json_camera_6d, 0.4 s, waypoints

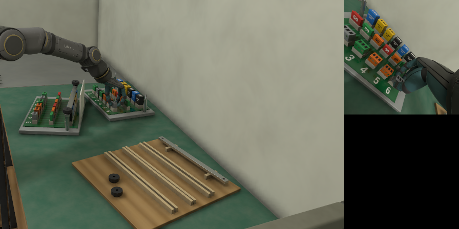R -218 -44 1416, -11 91 40, 85 -12 51, 13, tips 13 25 104, 21 51 105, 0 51 106. Base. Camera 590, 11 -91 -39
{"arm": {"position": [-0.218, -0.044, 1.416], "rotation": [-0.509, -0.391, 0.767, 0.854, -0.119, 0.506], "gripper": 0.013, "thumb": [0.013, 0.025, 0.104], "index": [0.021, 0.051, 0.105], "middle": [0.000, 0.051, 0.106]}, "base": [0.000, 0.000, 0.000]}

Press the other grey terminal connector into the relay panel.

{"arm": {"position": [-0.195, -0.078, 1.379], "rotation": [-0.520, -0.392, 0.759, 0.849, -0.138, 0.510], "gripper": 0.029, "thumb": [0.012, 0.019, 0.104], "index": [0.021, 0.059, 0.105], "middle": [0.003, 0.060, 0.105]}, "base": [0.000, 0.000, 0.000]}
